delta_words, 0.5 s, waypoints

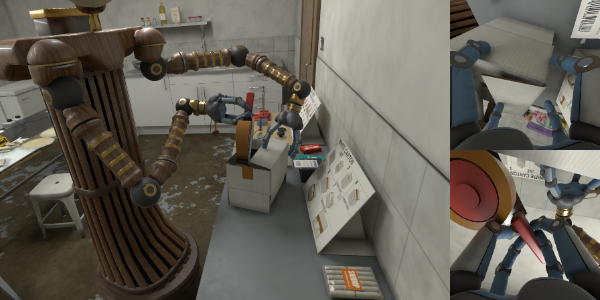R 71 367 1130, 97 3 -26, 22 -59 78, 12, tips 0 -20 176, 31 -4 179, 27 12 169, -6 -1 169. L 207 581 1183, -39 87 -29, 73 49 48, 154, tips 0 81 179, 105 7 176, 0 -93 180, -85 0 180. Base. Camera 1544, -3 43 90, 100 7 0

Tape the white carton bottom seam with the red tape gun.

R right 1 up 41 tipaway 3 ccw 1 tipright 2 close 11t500524484i454504471m473475483r520501485 L left 1 down 2 near 5 tipnear 1 ccw 2 close 13t500501500i482493504m500506501r502500500
